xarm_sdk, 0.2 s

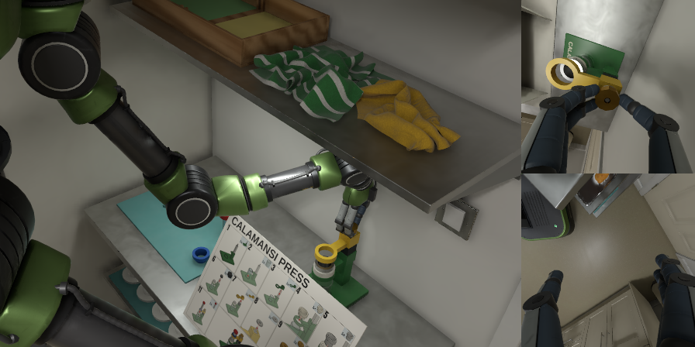R 601 -220 113, 0 0 -100, 100 0 0, 126, tips 0 -75 146, 12 74 147, -12 74 147. L 655 365 213, -1 0 -100, 67 74 -1, 25, tips 0 22 145, 12 -20 146, -12 -20 146. Base. Camera 330 -596 1088, 8 80 -59, 100 -7 4
right.set_servo_cartesian([601.0, -219.9, 113.4, -179.8, 0.1, 90.0])
right.set_gripper_position(850)
right.move_thumb(0.0, -74.8, 145.6)
right.move_index(11.5, 73.6, 146.7)
right.move_middle(-11.5, 73.6, 146.7)
left.set_servo_cartesian([655.0, 365.4, 213.0, -179.4, -0.4, 137.6])
left.set_gripper_position(171)
left.move_thumb(0.0, 22.3, 145.0)
left.move_index(11.5, -20.3, 146.4)
left.move_middle(-11.5, -20.2, 146.4)
base.move(0.0, 0.0, 0.0)

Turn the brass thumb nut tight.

right.set_servo_cartesian([600.7, -220.1, 113.5, -179.9, 0.2, 90.0])
left.set_servo_cartesian([654.9, 365.8, 214.1, -180.4, 0.0, 121.1])
left.set_gripper_position(76)
left.move_thumb(0.0, 19.3, 144.0)
left.move_index(11.5, -17.3, 145.4)
left.move_middle(-11.5, -18.2, 145.4)
base.move(-0.1, 0.0, 0.0)
